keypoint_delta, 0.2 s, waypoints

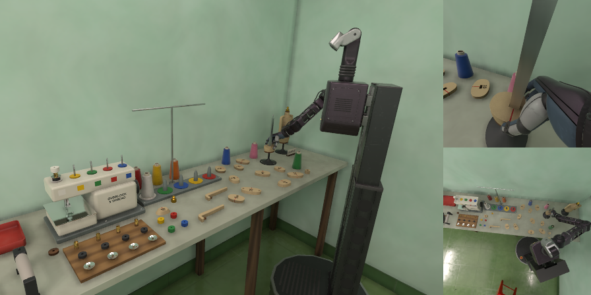R 337 516 1691, -40 87 -28, -61 -2 79, 35, tips 13 7 105, 13 72 105, 5 37 53, -9 36 47, -18 35 43. Base. Camera 625, 1 30 95, 100 -5 0

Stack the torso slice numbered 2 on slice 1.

R500501500491500511509501488t500501500i500500501m500500500r500500500l501499501 B500499500
